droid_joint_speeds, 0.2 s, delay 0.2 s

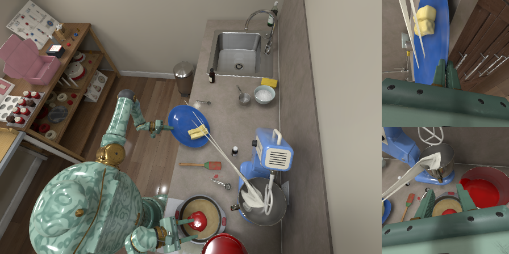R joints 108 25 -89 125 77 -93 111, 461 13 1266, 75 34 -57, 41 -91 0, 46. L joints 39 98 -131 104 -55 -80 -73, 169 587 932, 85 22 -47, -45 -15 -88, 5. Torso joints 432. Base. Camera 557 25 2130, -19 43 -88, 98 19 -12

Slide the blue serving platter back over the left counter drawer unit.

[0.02, -0.01, 0.01, 0.00, 0.02, -0.01, 0.00, 0.58, -0.41, -0.24, 0.19, -1.02, -0.62, -0.41, 0.92, 0.98, -0.005, 0.000, 0.000, 0.00]
